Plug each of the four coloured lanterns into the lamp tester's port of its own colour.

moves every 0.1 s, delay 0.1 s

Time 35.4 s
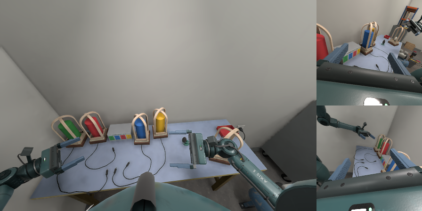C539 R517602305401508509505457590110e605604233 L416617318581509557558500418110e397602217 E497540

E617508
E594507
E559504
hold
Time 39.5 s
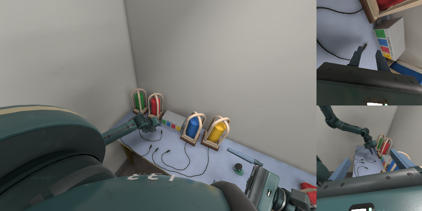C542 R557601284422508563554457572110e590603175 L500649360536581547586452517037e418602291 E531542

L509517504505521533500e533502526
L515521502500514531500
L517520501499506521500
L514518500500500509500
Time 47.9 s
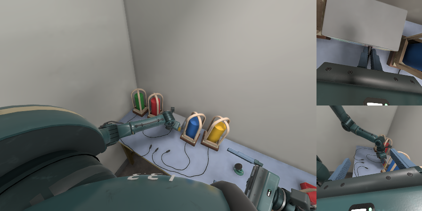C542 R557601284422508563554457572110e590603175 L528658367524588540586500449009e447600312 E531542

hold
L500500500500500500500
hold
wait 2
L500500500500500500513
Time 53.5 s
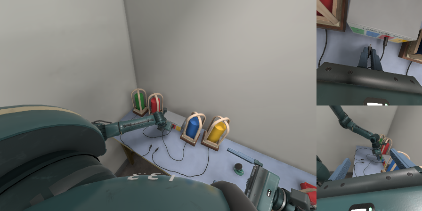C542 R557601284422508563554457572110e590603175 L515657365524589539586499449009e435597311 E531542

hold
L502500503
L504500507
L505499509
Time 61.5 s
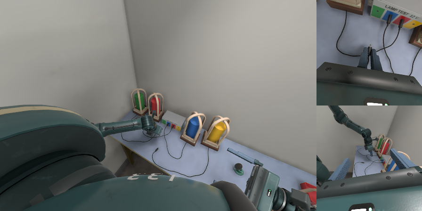C542 R557601284422508563554457572110e590603175 L500653356521590539588500453009e419592307 E531542

L515509529501503500500
L511508520
L505505510
hold
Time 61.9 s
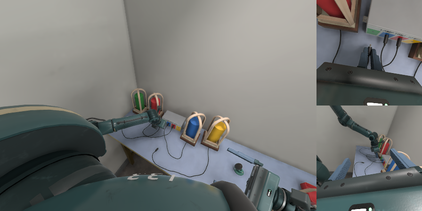C542 R557601284422508563554457572110e590603175 L506657369523589539586500449009e429594312 E531542

hold
hold
hold
hold
L502500503
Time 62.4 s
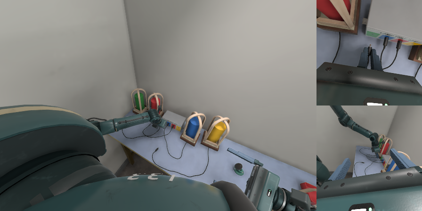C542 R557601284422508563554457572110e590603175 L507658370523589539586500450009e430594312 E531542

L504500507
L505499509
L506499510
L506500509
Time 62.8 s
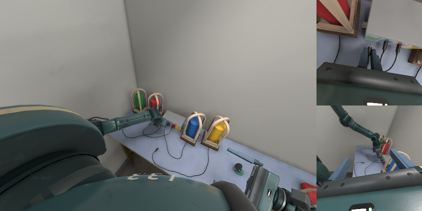C542 R557601284422508563554457572110e590603175 L508657373522589539586500450009e432594313 E531542

L505500508500501500500
L504500506
L503500505
L503500505
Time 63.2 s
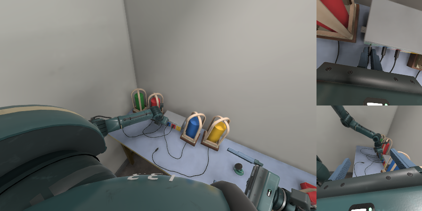C542 R557601284422508563554457572110e590603175 L510658376523590538586500449009e435594315 E531542

L503499506
L504499507
L505499509
L506499510
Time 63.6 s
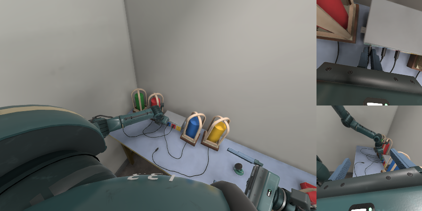C542 R557601284422508563554457572110e590603176 L511658377522590537586500449009e437594316 E531542

L506499511
L506498511
hold
hold
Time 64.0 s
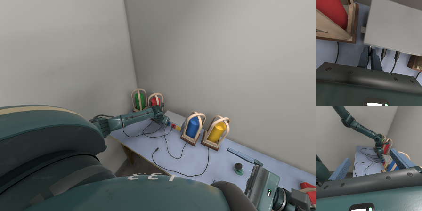C542 R558601284422508563554457572110e590603176 L511658377521591536586500449009e438594317 E531542

L507497512
L508497513
hold
hold
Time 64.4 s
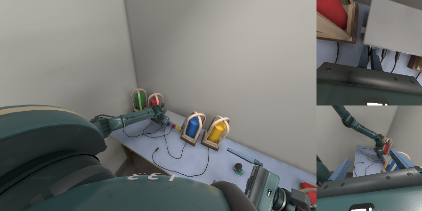C542 R558601284422508563554457572110e591603176 L511659377521591536586501449009e438594317 E531542

L508495514
L509495515
hold
hold
hold
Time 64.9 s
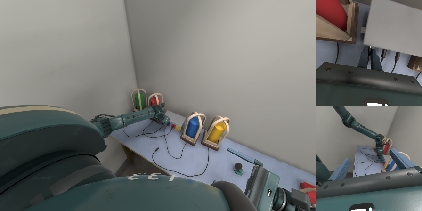C542 R558601284422508563554457572110e591603176 L511659378520592535586501449009e439594317 E531542

L509495516
L510495517
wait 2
L510495517
L511495518
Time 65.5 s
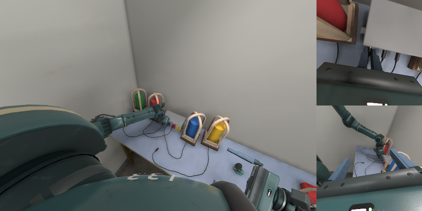C541 R558601284422508563554457572110e591603176 L512659378520592535586501449009e440594318 E531542

hold
L511495518
hold
hold
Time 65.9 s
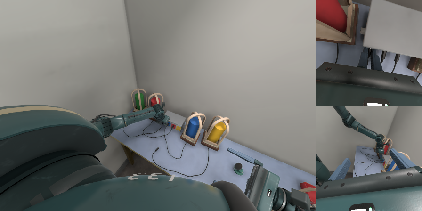C541 R558601284422508563554457572110e591603176 L512659378520592534586501449009e440594318 E531542

L507494512
L504493507
L502493503
L500493500
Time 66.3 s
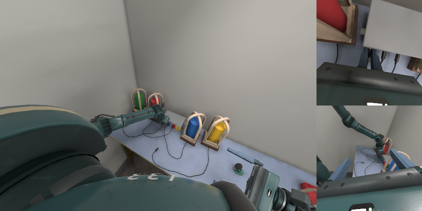C542 R557601284422508563554457572110e590603175 L511659377521591536586500449009e439594316 E531542

L500493499
hold
hold
L501496500500500499500
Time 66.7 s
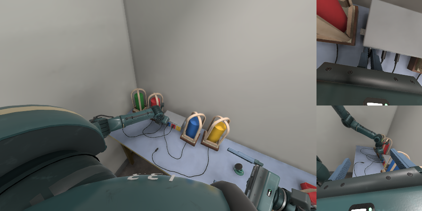C542 R557601284422508563554457572110e590603175 L511659377522590537586500449009e437594315 E531542

L501499501500500500510
hold
hold
L498501501500500500500
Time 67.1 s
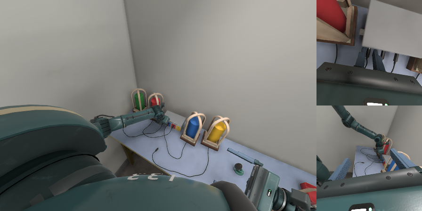C542 R557601284422508563554457572110e590603175 L512659378522590537586500449019e438594316 E531542

hold
L496499498
L495497495501499500500
L497498494501499499500
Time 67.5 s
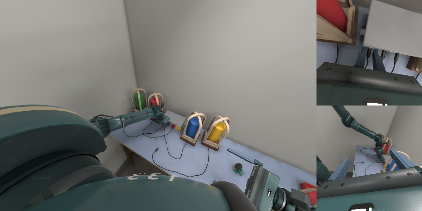C542 R557601284422508563554457572110e590603175 L511658377522590537586500449019e437594316 E531542

hold
L499500500
hold
L500500500501500500500
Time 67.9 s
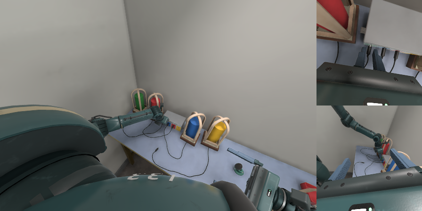C542 R557601284422508563554457572110e590603175 L510657376523589538586500449019e435594315 E531542

L500502501505500497500
L500504501509500495500
L500504501512500493500
L501503500512500493500e490510484
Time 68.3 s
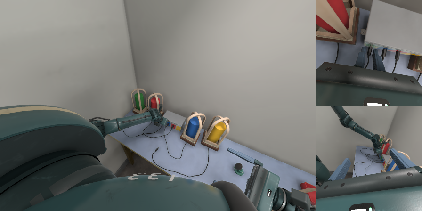C542 R557601284422508563554457572110e590603175 L511658377527584546586500449019e433595313 E531542

L500501500507500496500
hold
hold
L500501500500500500481
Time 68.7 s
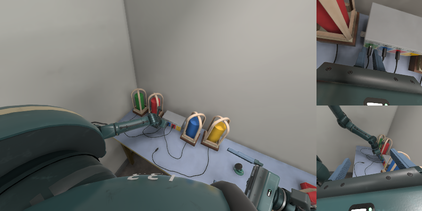C542 R557601284422508563554457572110e590603175 L511659377531578553586500449019e431597309 E531542

hold
hold
hold
L499500500499500500500
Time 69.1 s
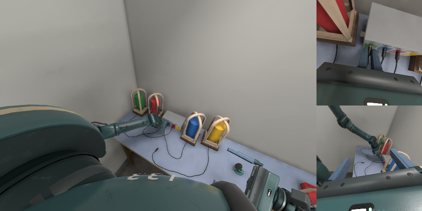C542 R557601284422508563554457572110e590603175 L511659377532578553586500449009e431597309 E531542

L499499500495500503500
L499499499491500506500
L499498499489500507500
L499498499489500507500
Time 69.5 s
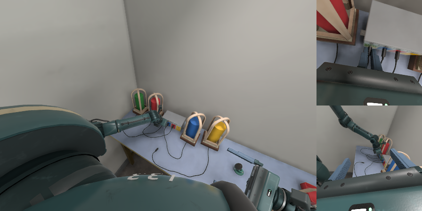C542 R557601284422508563554457572110e590603175 L511658377528585546586500449009e432596312 E531542

L499499499493500505500
hold
hold
L501499502
L502498504500499499500
